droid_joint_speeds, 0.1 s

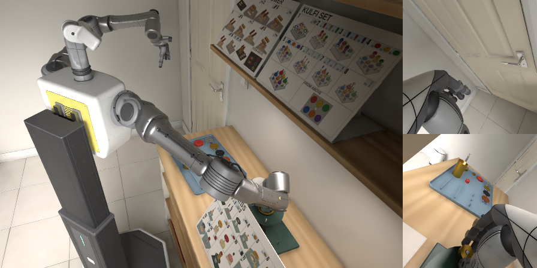R joints -36 79 -6 76 -39 53 70, 284 -647 117, -1 0 -100, 64 77 -1, 17, tips 16 33 135, 25 67 136, 6 66 134, -11 47 60. L joints 98 47 -71 91 -112 93 -98, 661 81 489, 0 0 -100, -94 -35 0, 104, tips 9 10 133, 25 -112 135, 6 -113 135, -11 -113 131. Torso joints 920. Base. Camera -555 -843 1083, 70 39 -59, 49 -87 1

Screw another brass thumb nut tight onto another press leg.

[-0.08, 0.01, 0.03, 0.08, 0.01, -0.18, 0.15, 0.97, 0.000, 0.000, 0.000, 0.000, 0.000, 0.000, 0.000, 0.000, 0.000, 0.000, 0.000, 0.000, 0.00, -0.01, 0.00, -0.02, 0.00, 0.00, -0.01, 0.00, 0.000, 0.000, 0.000, 0.000, 0.000, 0.000, 0.000, 0.000, 0.000, 0.000, 0.000, 0.000, 0.000, 0.000, 0.000, 0.00]
